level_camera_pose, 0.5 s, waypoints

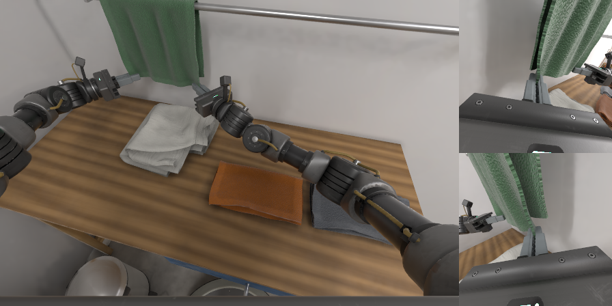R -107 409 596, -61 0 79, 79 0 61, 3. L -321 405 648, 85 0 53, 53 0 -85, 3. Base. Head 0 52. Camera 1420, 0 79 61, 100 0 0
R473602399439500579579500561003 L420601412585500553553500415003 B500500500 E500500

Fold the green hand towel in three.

R472598393438500579579501562003 L418597406584500554554500416001
